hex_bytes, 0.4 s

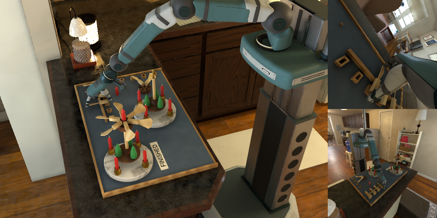R -304 1053 1297, -4 96 26, -95 5 -32, 62, tips 15 -6 125, 15 99 126, 7 43 74. Base. Camera 2008, -1 65 76, 100 1 0

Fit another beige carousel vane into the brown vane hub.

8008008008008008006638018138017FF7E8800800800800800800800
